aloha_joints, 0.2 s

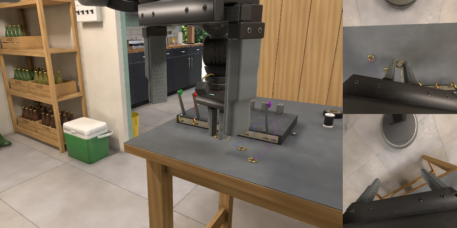R joints 151 -5 -129 137 -20 19 -139, 311 -60 1091, 0 0 -100, 0 100 0, 110. L joints 94 18 -112 73 -70 9 151, 609 205 904, 0 0 -100, -11 99 0, 21. Torso joints 764. Base. Camera 159 -255 1159, 53 79 -30, 83 -56 -2
[1.632, 0.322, -1.963, 1.271, -1.227, 0.163, 2.642, 0.19, 2.637, -0.085, -2.260, 2.392, -0.352, 0.333, -2.424, 1.00, 0.764, 0.000, 0.000, 0.000]

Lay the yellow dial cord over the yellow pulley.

[1.735, 0.285, -1.960, 1.263, -1.288, 0.253, 2.660, 0.14, 2.642, -0.084, -2.257, 2.390, -0.352, 0.340, -2.422, 1.00, 0.763, 0.000, 0.000, 0.000]
